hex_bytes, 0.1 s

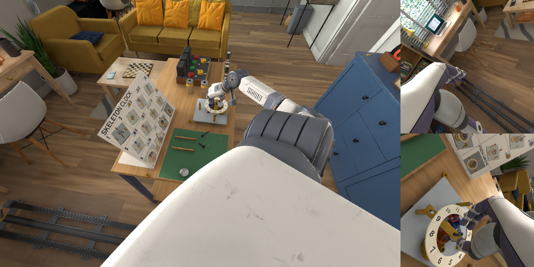R 91 604 646, 17 91 37, -98 13 13, 23, tips 15 28 124, 23 66 126, 6 66 125, -10 40 66, -21 39 59. L -477 243 113, 0 100 0, 78 0 -62, 96, tips 15 12 123, 21 -106 124, 4 -106 125, -13 -107 122, -28 -104 102. Base. Head -52 55. Camera 736, 0 82 57, 100 0 0

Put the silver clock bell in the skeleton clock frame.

86881B7997E88208066F780078D800800866800800873800800800800800800800800800800800800800000800800800800800800800800800800800800800800800800800800800800
